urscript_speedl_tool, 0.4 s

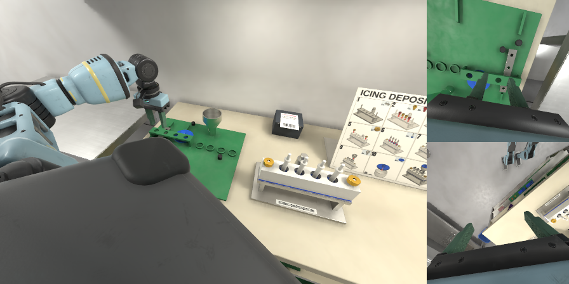R 424 103 -125, 0 100 0, -66 0 75, 110. L -214 398 542, 0 100 0, -93 0 36, 42. Base. Head 48 43. Camera 1408, 0 68 74, 100 0 0

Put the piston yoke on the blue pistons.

speedl(in_tool([0.000, 0.000, 0.000, 0.00, 0.00, 0.00]), a=5) # right
rq_move(0) # right
speedl(in_tool([-0.010, 0.085, 0.145, 0.01, -0.01, -0.10]), a=5) # left
rq_move(158) # left
set_base([0.000, 0.000, 0.000])
set_head([0.00, 0.00])
